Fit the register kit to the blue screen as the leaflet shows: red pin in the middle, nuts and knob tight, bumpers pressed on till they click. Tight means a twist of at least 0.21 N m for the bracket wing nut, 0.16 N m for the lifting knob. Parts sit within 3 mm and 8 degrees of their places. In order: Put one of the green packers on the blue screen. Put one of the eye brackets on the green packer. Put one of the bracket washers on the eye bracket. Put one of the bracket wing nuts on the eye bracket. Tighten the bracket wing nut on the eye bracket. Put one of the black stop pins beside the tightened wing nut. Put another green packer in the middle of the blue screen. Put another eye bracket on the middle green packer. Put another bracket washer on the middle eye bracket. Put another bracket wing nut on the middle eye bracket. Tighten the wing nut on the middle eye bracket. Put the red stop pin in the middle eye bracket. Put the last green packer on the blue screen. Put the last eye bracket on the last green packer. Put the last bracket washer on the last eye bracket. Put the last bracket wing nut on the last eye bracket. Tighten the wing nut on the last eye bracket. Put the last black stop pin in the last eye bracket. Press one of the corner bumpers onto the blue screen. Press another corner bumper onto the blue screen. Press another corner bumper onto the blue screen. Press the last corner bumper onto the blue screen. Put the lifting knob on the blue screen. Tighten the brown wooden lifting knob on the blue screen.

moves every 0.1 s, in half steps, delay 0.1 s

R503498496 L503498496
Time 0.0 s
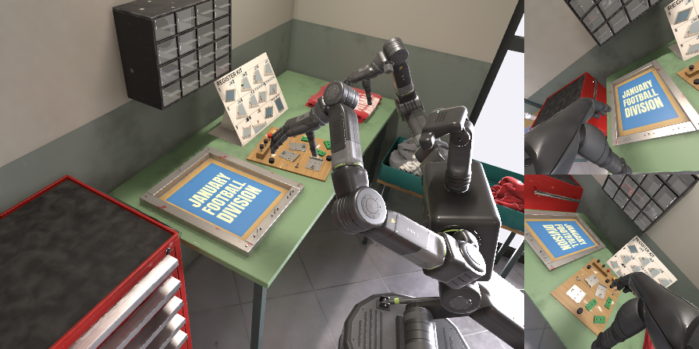C538 R595671584500600500403500523096t515488623i521606624m504606625r487607622l472604602e657685603 L534667491500600500597500477096t515512623i521394624m504394625r487393622l472396602e567658417

R503492496 L503492496
R505480497e502486498 L505480497e511478498
R507464497502500502500e507470497 L507462497502500502500e519458496
R509450496e505460495 L509446496e525442497
R507442495e497454493 L509442496e524442501
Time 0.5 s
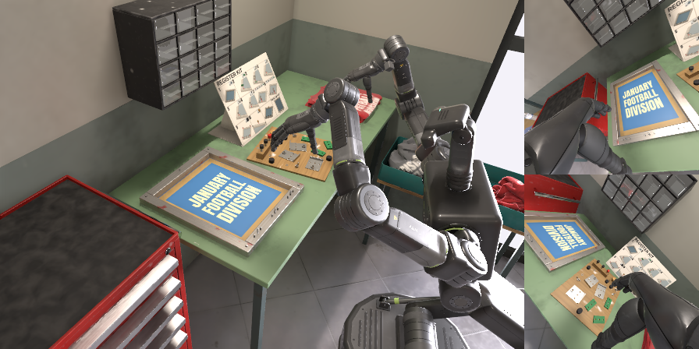C538 R595668584500600500403500523096t515488623i521606624m504606625r487607622l472604602e658682602 L534663491500600500597500477096t515512623i521394624m504394625r487393622l472396602e569654416

R503440496e495448493 L503440496e526438503
R498446498500500500500e501450494 L500448498e524442503
R500454498e505458495 L499456496e518450501
R501456496e507458495 L500458498e516452501
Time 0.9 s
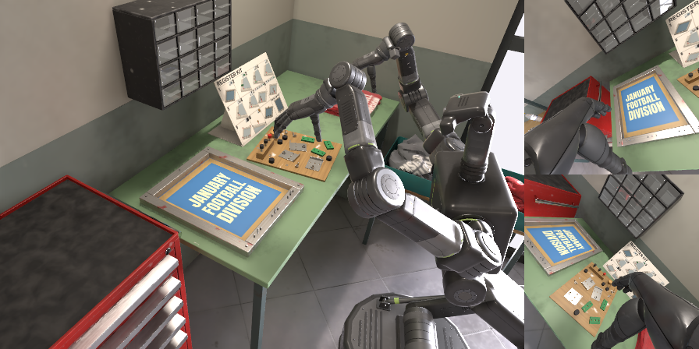C538 R596657584499600500403499523096t515488623i521606624m504606625r487607622l472604602e658673601 L535652490499600500597501477096t515512623i521394624m504394625r487393622l472396602e574643416

R500450498e507452495 L500450498e520446502
R501452496e509452496 L502452498e518448503
R500450498e507450495 L500450498e518448503
R500450498e507450495 L498452498e518446503
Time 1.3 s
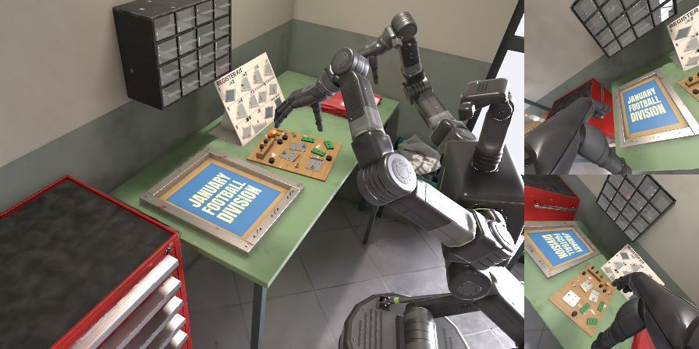C538 R596648584499600500403499523096t515488623i521606624m504606625r487607622l472604602e658664600 L535644490499600500597501477096t515512623i521394624m504394625r487393622l472396602e577633416

R498448498e505450495 L498450498e518444503
R498450498e503450494 L500452498e515446505
R498452498500500500500e505452495 L501454496e513450505
R498454498e503454496 L499458496500500500500e513452505
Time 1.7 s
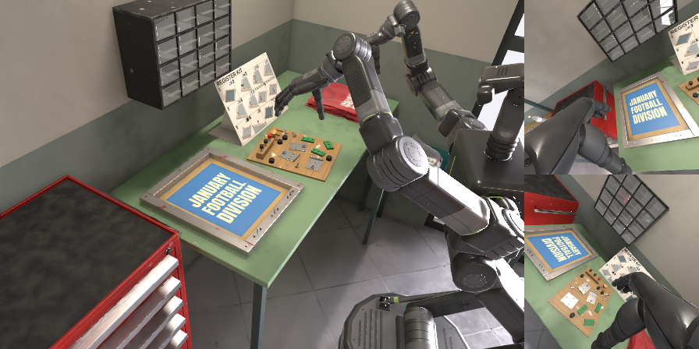C538 R596639584499600500403499523096t515488623i521606624m504606625r487607622l472604602e659654599 L535635491499600500597501477096t515512623i521394624m504394625r487393622l472396602e580622417

R498460498500500498500e503460496 L498462498e511456504
R498470498e509466498 L498472498e508460502
R500484498e508480500 L498484498e502476500
Le500490500
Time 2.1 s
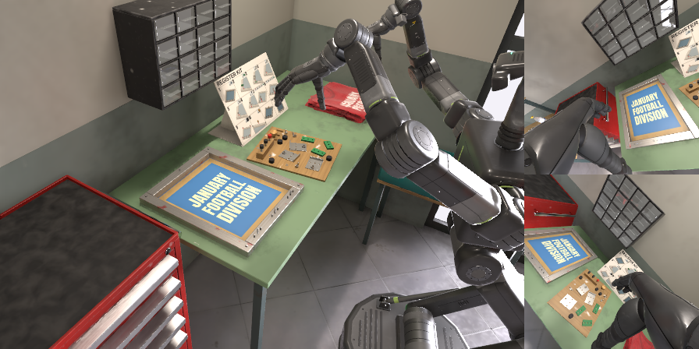C538 R595632584500600500403500523096t515488623i521606624m504606625r487607622l472604602e660646598 L534628491500600500597500477096t515512623i521394624m504394625r487393622l472396602e583614417

L500498498500500500500
L501498496
hold
hold
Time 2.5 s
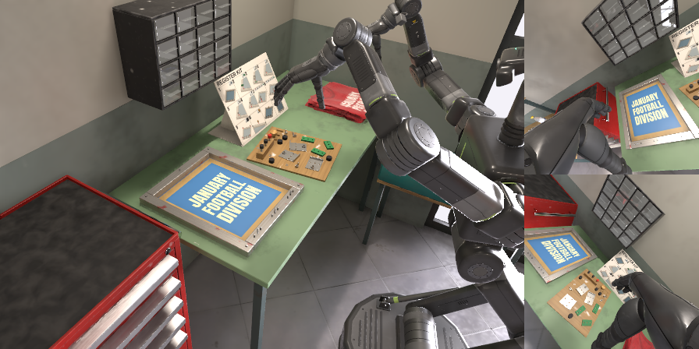C538 R595632584500600500403500523096t515488623i521606624m504606625r487607622l472604602e660645598 L534628491500600500597500477096t515512623i521394624m504394625r487393622l472396602e583613417

B502500500
B509499501
B521498504
B535497506
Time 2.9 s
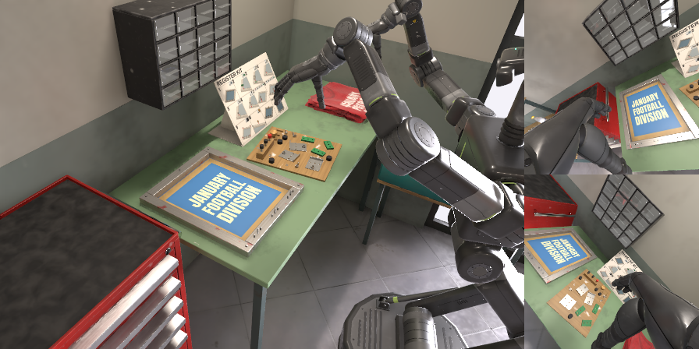C538 R595631584500600500403500523096t515488623i521606624m504606625r487607622l472604602e659645599 L534627490499600500597501477096t515512623i521394624m504394625r487393622l472396602e581613417

B546496507
B552496508
L492502500500500498500 B554496509
R503496494 B552496509
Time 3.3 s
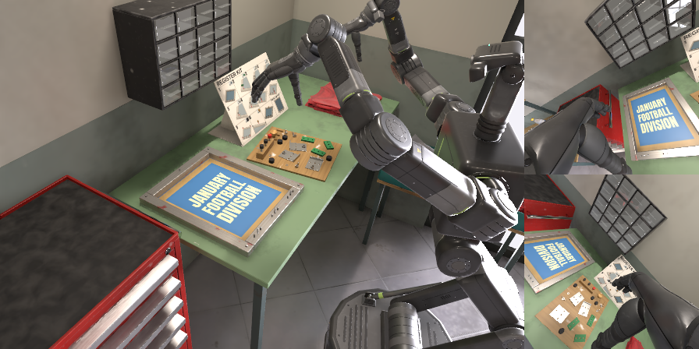C538 R574632588500600500402500521096t515488623i521606624m504606625r487607622l472604602e639645604 L515628494500600500598500479096t515512623i521394624m504394625r487393622l472396602e566613421

B547496508
B537497506
B525498504
B512499502
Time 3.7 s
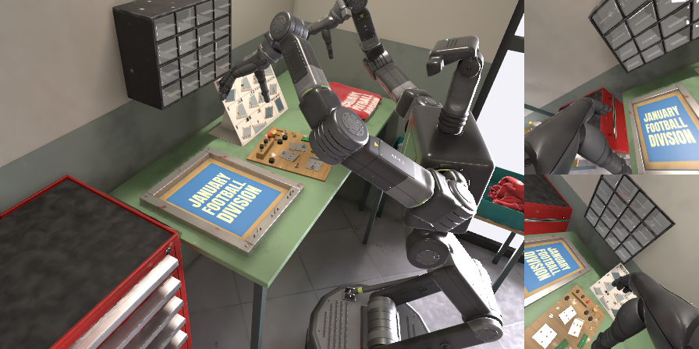C538 R552632592500600500402500518096t515488623i521606624m504606625r487607622l472604602e618645609 L495628496500600500598499482096t515512623i521394624m504394625r487393622l472396602e548612424

hold
hold
hold
hold
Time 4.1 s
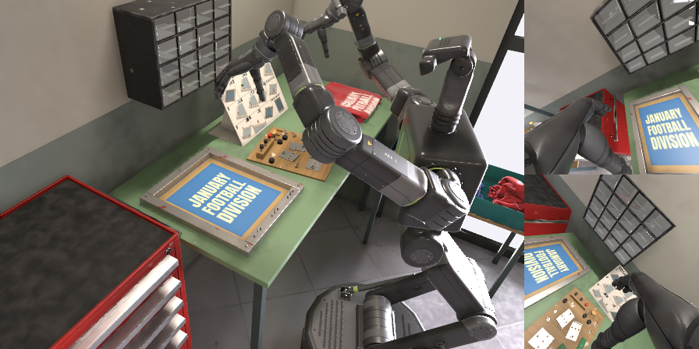C538 R551631592500600500402500518096t515488623i521606624m504606625r487607622l472604602e615645610 L494627496500600500598500482096t515512623i521394624m504394625r487393622l472396602e545612424

hold
hold
hold
hold
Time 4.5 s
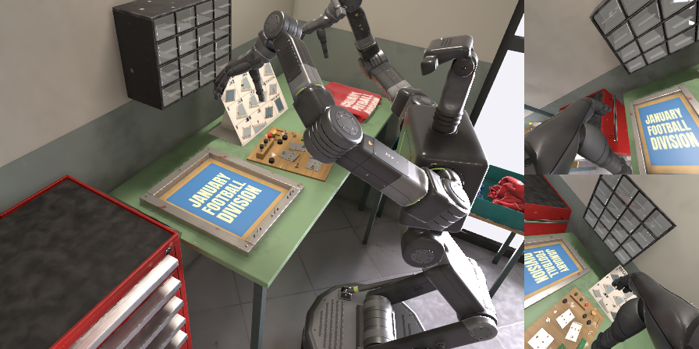C538 R549632592500600500402500518096t515488623i521606624m504606625r487607622l472604602e614645610 L493628496500600500598500482096t515512623i521394624m504394625r487393622l472396602e545613425

R505496497 L505496497
R501498496
R497502493496500499500
R496504487492498498500
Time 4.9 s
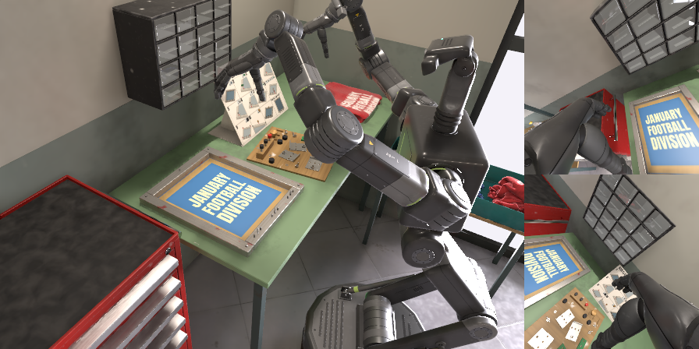C538 R550632592500600500402500518096t515488623i521606624m504606625r487607622l472604602e614645610 L493627496500600500598500482096t515512623i521394624m504394625r487393622l472396602e545613425

R496506479488498500500
R497508471484498501500
R497512465478498500500e510510502
R496512458472496499500e511508504
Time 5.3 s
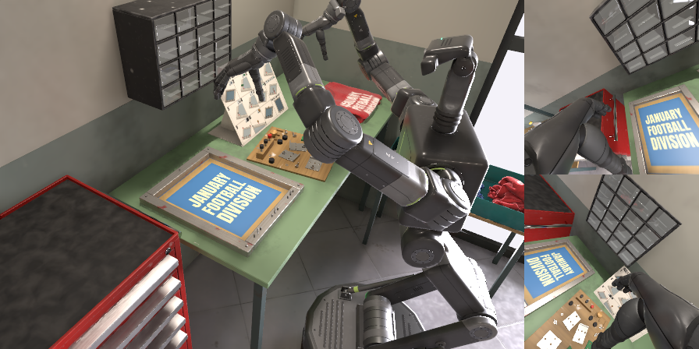C538 R549633589500600493401502517096t515488623i521606624m504606625r487607622l472604602e614646610 L493627496500600500598500482096t515512623i521394624m504394625r487393622l472396602e545613425

R495514452468496496500e509508504
R494514446462498495500e509512504
R498514438454498493500e513514505
R501510433449500490500e515516505
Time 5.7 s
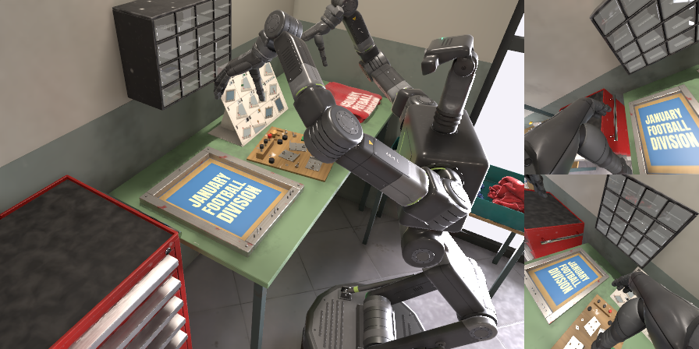C538 R547636580503596473401507514096t515488623i521606624m504606625r487607622l472604602e616648610 L493627496500600500598500482096t515512623i521394624m504394625r487393622l472396602e545613425

R505504430444500485500e513516505
R510498427438502482500
R512492427433504477500 L503498496
R514482429430506470500
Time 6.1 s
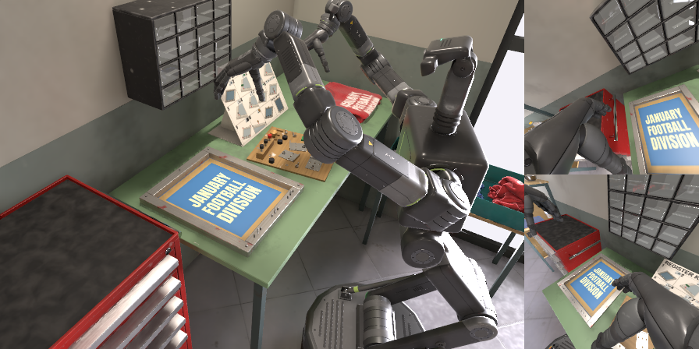C538 R548637565511579440402520509096t515488623i521606624m504606625r487607622l472604602e618651611 L493627496500600500598500482096t515512623i521394624m504394625r487393622l472396602e545613425

R515472432424506463500e518514503
R514460438421508458500
R514450448416510449500
R510444461413510442500
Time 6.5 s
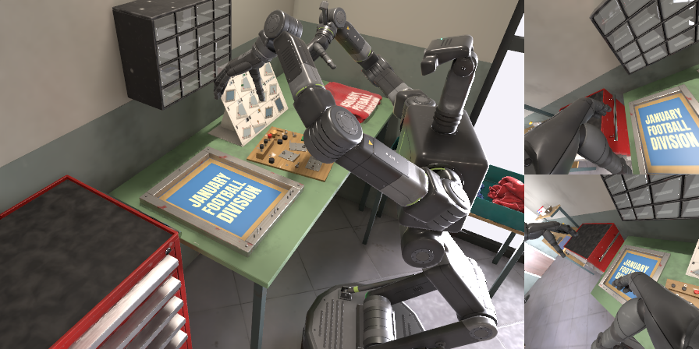C538 R551631551521538410410544497096t515488623i521606624m504606625r487607622l472604602e621654612 L493627496500600500598500482096t515512623i521394624m504394625r487393622l472396602e545612425

R503436476409510433500
R493432493408510427500
R482430509407506421500
R472432527406504417500
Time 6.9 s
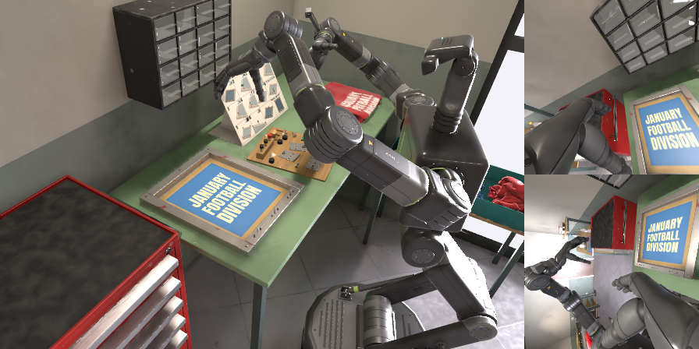C538 R551617546517473405434568469096t515488623i521606624m504606625r487607622l472604602e625657612 L493627496500600500598500482096t515512623i521394624m504394625r487393622l472396602e545612425

R461434541403502414500
R451440554401498413500
R441446564399494413500
R435456573396490415500
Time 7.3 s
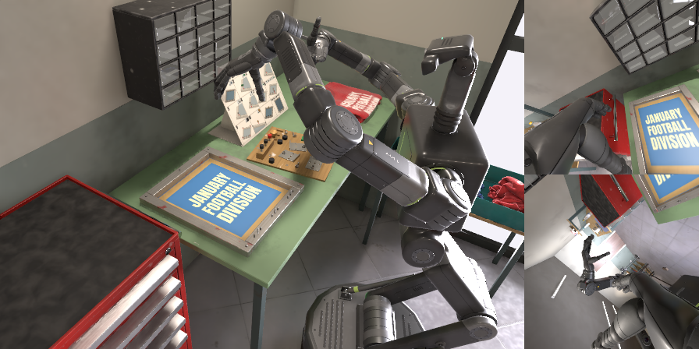C538 R543603555484421441472561426096t515488623i521606624m504606625r487607622l472604602e628660613 L493627496500600500598500482096t515512623i521394624m504394625r487393622l472396602e545612425

R431468574396486417500
R429484570394482418500
R429500562394478418500
R431520550396474419500
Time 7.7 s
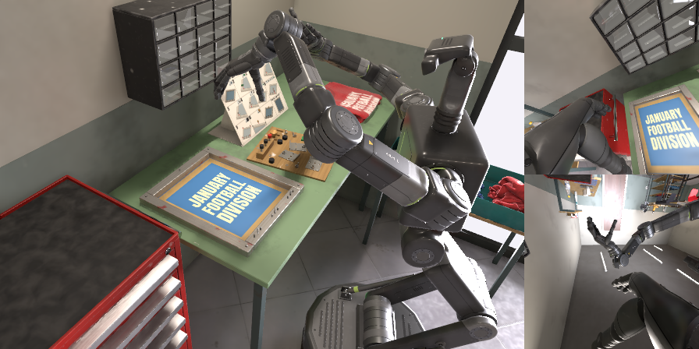C538 R527597572438421496501505400096t515488623i521606624m504606625r487607622l472604602e628662612 L493627496500600500598500482096t515512623i521394624m504394625r487393622l472396602e545612425

R434542534398470419500e479534494
R440566515404466416500e475540491
R446586494414466416500e477536491
R451604478425468414500e479528492
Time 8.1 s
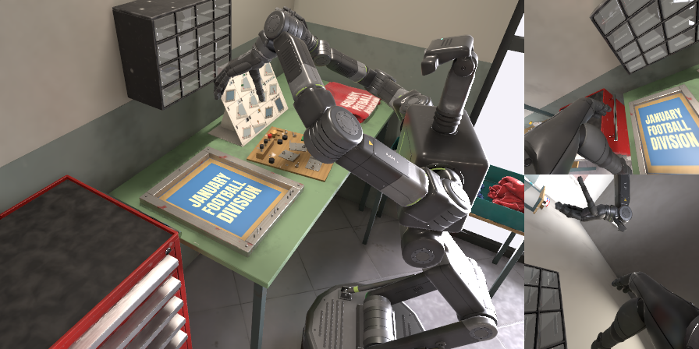C538 R513607580405472518503440420096t515488623i521606624m504606625r487607622l472604602e625668611 L493628496500600500598500482096t515512623i521394624m504394625r487393622l472396602e545613425

R459626461439470415500e479524492
R467648451456474412500e481518492
R473672448474478411500e483508495
R486682457492482413500e484496497
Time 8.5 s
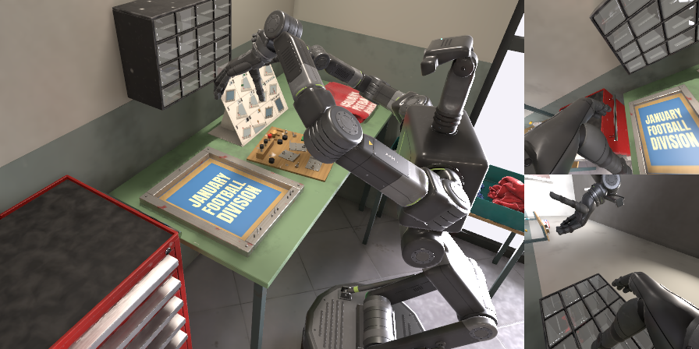C538 R504633574406533498472418450096t515488623i521606624m504606625r487607622l472604602e620673610 L493627496500600500598500482096t515512623i521394624m504394625r487393622l472396602e545613425

R498680469505484422500e486490499
R512664482512486429500e488488500
R524646492516488440500e490488500
R533628498515490446500e492488500
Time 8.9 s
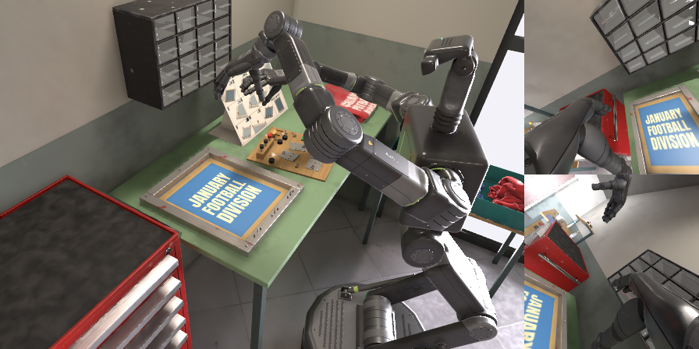C538 R504669568437577489439442446096t515488623i521606624m504606625r487607622l472604602e618671609 L493627496500600500598500482096t515512623i521394624m504394625r487393622l472396602e545613425

R540616502516490450500e492488500
R542600504513490454500e494488501
R544586506512490460500e494488501
R543576508509492463500e496490501
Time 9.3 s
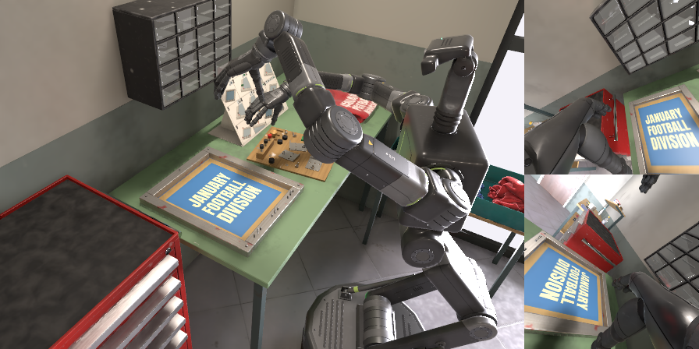C538 R512693568467594494428470437096t515488623i521606624m504606625r487607622l472604602e616669609 L493627496500600500598500482096t515512623i521394624m504394625r487393622l472396602e545612425

R543562508508492467500e498490502
R540548506505494473500e494494499
R533538506507494477500e494496499
R527530505504496480500e496496499
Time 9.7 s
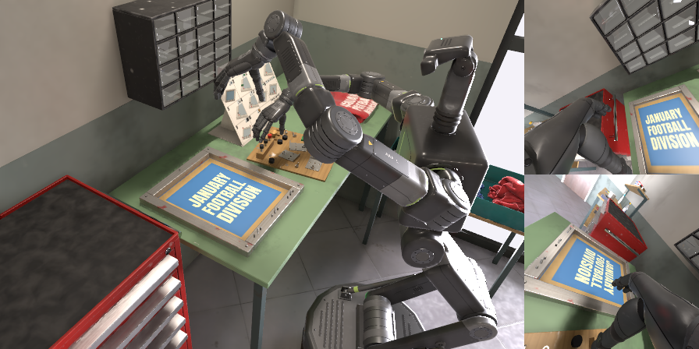C538 R520707570489599498427490432096t515488623i521606624m504606625r487607622l472604602e616667610 L493627496500600500598500482096t515512623i521394624m504394625r487393622l472396602e545613425

R522522502503496486500e496498499
R516512501502498490500e500498500
R510506500e500500500
Re498500500
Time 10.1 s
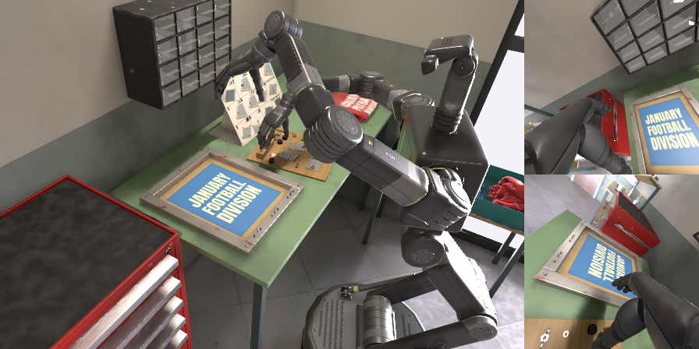C538 R525712571499600499429499430096t515488623i521606624m504606625r487607622l472604602e616667609 L493627496500600500598500482096t515512623i521394624m504394625r487393622l472396602e545612425

hold
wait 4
R503494496
hold
hold
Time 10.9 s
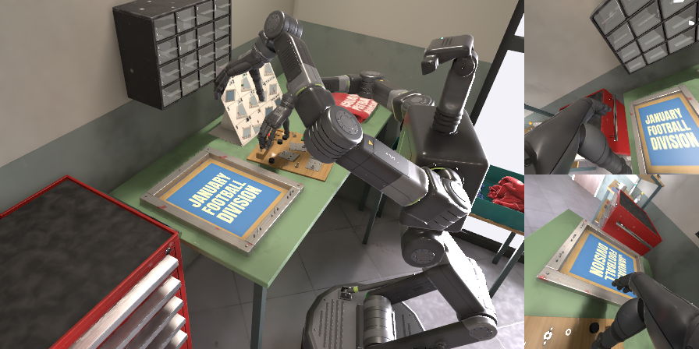C538 R526712571500600500429500430096t515488623i521606624m504606625r487607622l472604602e616667610 L493627496500600500598500482096t515512623i521394624m504394625r487393622l472396602e545612425

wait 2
Ri499500500m500495500r500499500
Ri497500500m500471496r500482501l500494503
Ri496500500m501446477r501452490l503467506
Ri495500500m502447460r502437461l507440489
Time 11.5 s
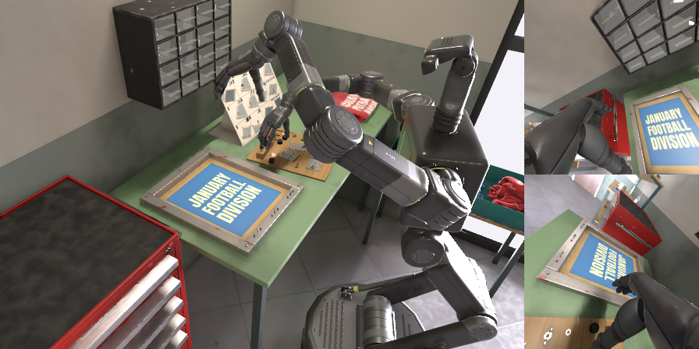C538 R526712571500600500428500430094t515488623i519606624m504588624r488596623l472601604e616667610 L493627496500600500598500482096t515512623i521394624m504394625r487393622l472396602e545612425

Rm502468455r502455449l507443460
Rr501481459l503469455
Rm500499489r501497483l500495470
Rm500499496r501500496l500501489
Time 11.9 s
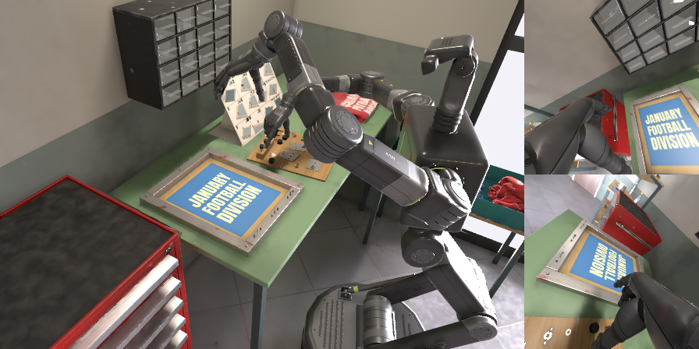C538 R526712571500600500428500430072t515488623i515605624m506544576r490540572l478538567e616667610 L493627496500600500598500482096t515512623i521394624m504394625r487393622l472396602e545612425

Rr501500498l501500496
Rr500501496l501500497
hold
Rr500500498
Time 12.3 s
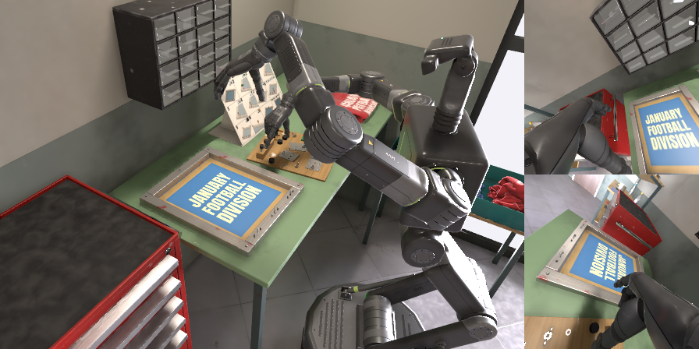C538 R526712571500600500428500430072t515488623i515605624m506543574r490540568l479539560e616667610 L493627496500600500598500482096t515512623i521394624m504394625r487393622l472396602e545612425

Rr500500499
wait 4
R517498518500494500500t500502501i500492502
R536498544500486500500t500507502i500487502
R562498577500478500500t500512501i500484497
R579498599500470500500t500513501i500488494
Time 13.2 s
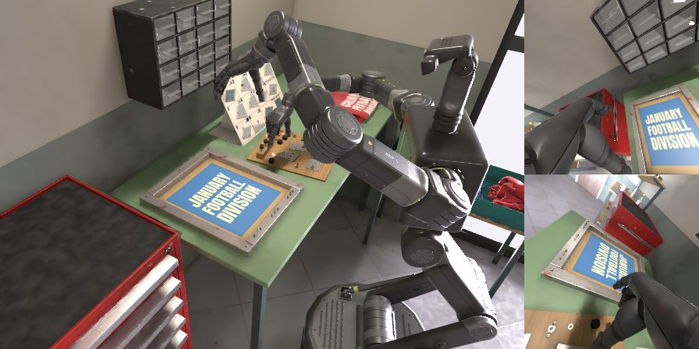C538 R528712575500600500431500427066t515490624i515598625m506543574r490540566l479539559e619666610 L493627496500600500598500482096t515512623i521394624m504394625r487393622l472396602e545612425

R590496613500466500500t500510500i500489487
R595496618500464500500i501489485
R598496623500464500500t500501497i501490489
R595502620500464498500t500505493i500497495
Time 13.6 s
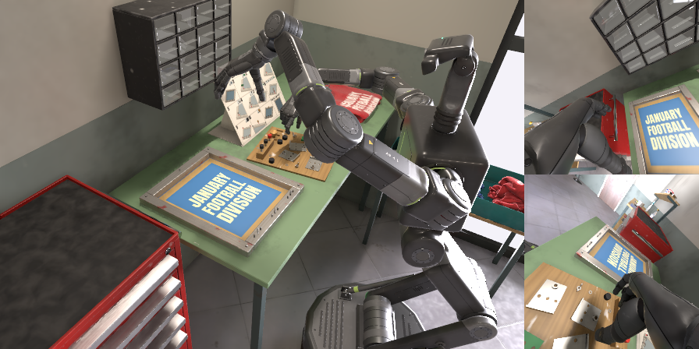C538 R545712596500600500448500415043t515504625i515580613m506543574r490540566l479539559e631663612 L493627496500600500598500482096t515512623i521394624m504394625r487393622l472396602e545612425

R588526611500466498500t500510485i500498499
R577552596500470498500t500511484i500498500
R556574566502478498500t501510488
R532580535502488498500t500501502i501496499
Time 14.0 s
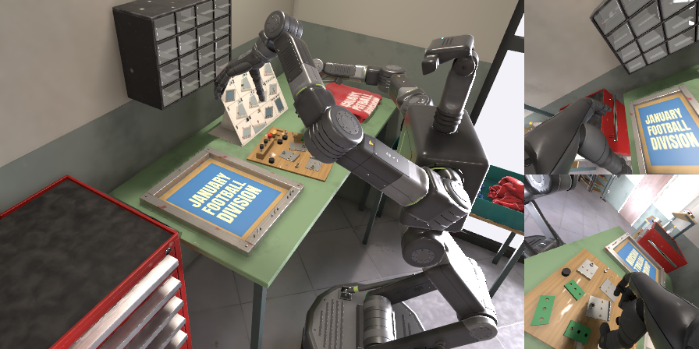C538 R561717618499600499468499405030t515514612i516575608m506543574r490540566l479539559e636661613 L493627496500600500598500482096t515512623i521394624m504394625r487393622l472396602e545613425

R514574511t500508501i501490496m500500498r500500497l500500498e482516500
R506558503t500502498i500500499m500501500r500500499l500500501
R500532500t501507494i501497499m500500499r500500499l500500499
Rt501510494i501493498m500500497r500500497l500500498
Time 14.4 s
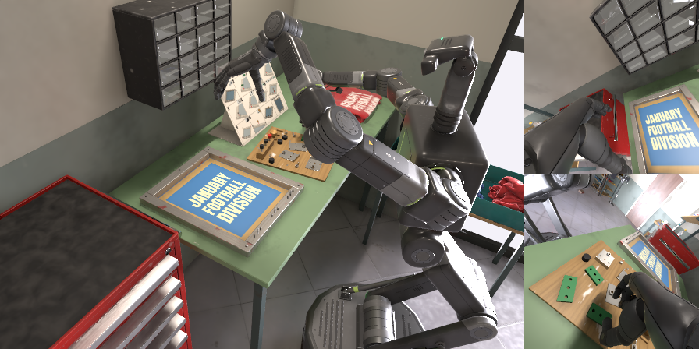C538 R565731623500600500473500404020t516521610i517568605m506543573r490540565l479539558e633664612 L493628496500600500598500482096t515512623i521394624m504394625r487393622l472396602e545613425

Rt500498499i499504501m500500501r500500501l500500501
Ri499507502
Rm500500502r500500502l500500502
Rm500500501r500500501
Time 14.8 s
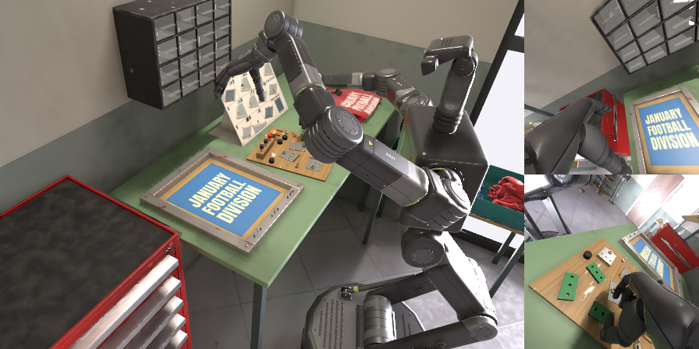C538 R565733623500600500473500404020t516522606i517571607m506543573r490540565l479539559e633665612 L493627496500600500598500482096t515512623i521394624m504394625r487393622l472396602e545613425

hold
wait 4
R502510500
R502522500
R502532500
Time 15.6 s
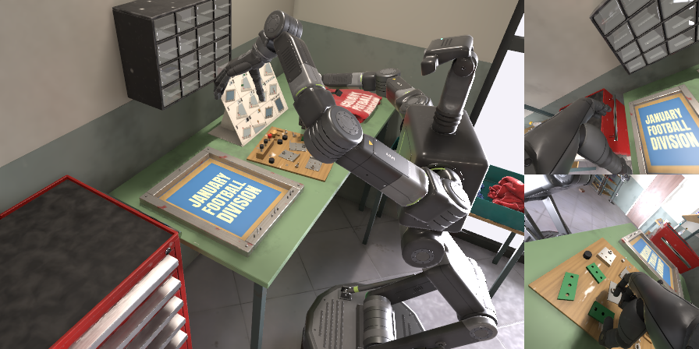C538 R565733623500600500473500404024t516520606i517574607m506543574r490540566l478539560e633665612 L493627496500600500598500482096t515512623i521394624m504394625r487393622l472396602e545613425

R500532500
R502534500
R500534498
R502528498
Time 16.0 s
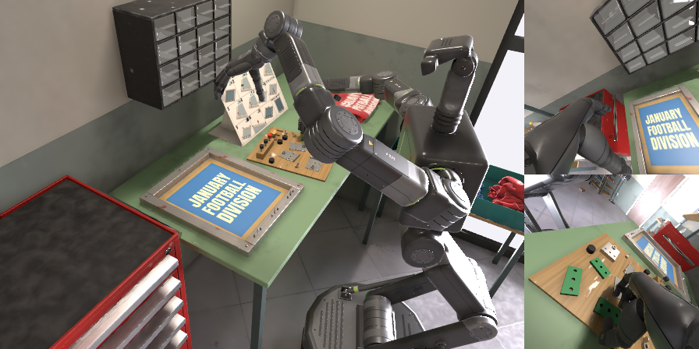C538 R565740623500600500473500404024t516520606i517574607m506543574r490540566l478539560e631668612 L493627496500600500598500482096t515512623i521394624m504394625r487393622l472396602e545613425

R502522498
R502516498
R500512498
hold
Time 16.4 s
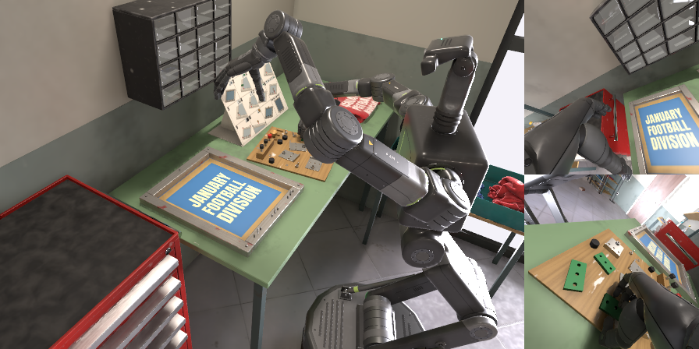C538 R565745623500600500473500404024t516520606i517574607m506543574r490540566l478539560e629670611 L493627496500600500598500482096t515512623i521394624m504394625r487393622l472396602e545613425

R502506498
Ri499501502
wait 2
R502502498t501504501i500496502
R502498498i500496501
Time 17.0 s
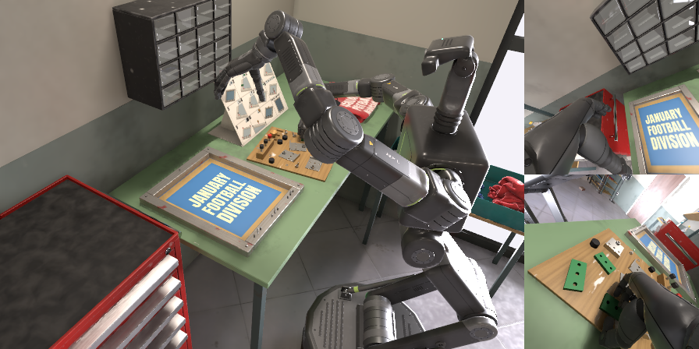C538 R565745623500600500473500404024t516520606i517574606m506543574r490540566l478539560e629670611 L493627496500600500598500482096t515512623i521394624m504394625r487393622l472396602e545613425

Rt501504500
R502498500t501503500i501495501
Rt500503500
Ri500496501
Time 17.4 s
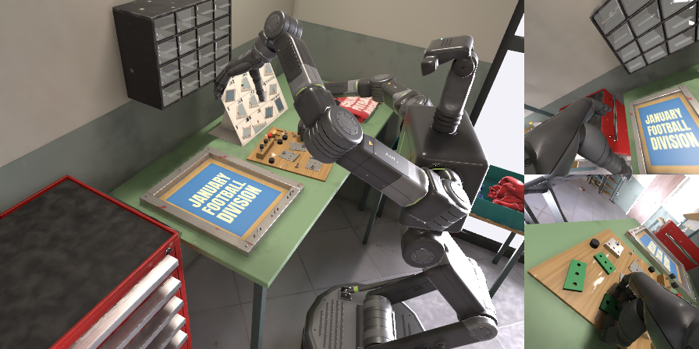C538 R565745623500600500473500404018t517524606i517569607m506543574r490540566l478539560e629670611 L493627496500600500598500482096t515512623i521394624m504394625r487393622l472396602e545613425

Rt500499500i500499500
R503484496t500501499i500497499m500500499r500500499l501500499
R501458494t501505498i501494498m500500497r500500497l501500497
R494424480500506502500t500507497i501493497
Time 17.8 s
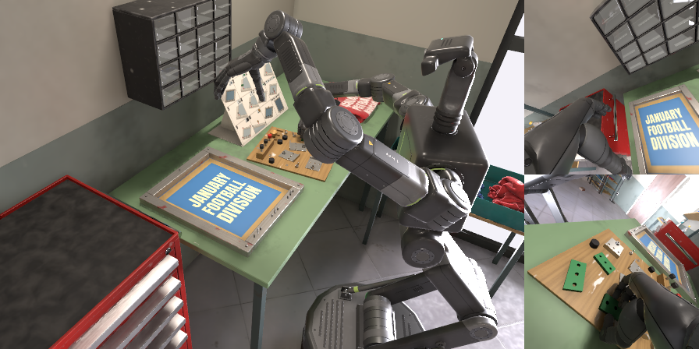C538 R565745623500600500473500404016t517524607i517567608m506543574r490540566l479539559e630670611 L493627496500600500598500482096t515512623i521394624m504394625r487393622l472396602e545613425

R484402456500514502500m500500497r500500497
R472410421500526500500t500508498i501492497m500500497r500500497l501500498
R461444386500538500500m500500497l501500498
R451476362500546500500m500500497r500500497l500500498
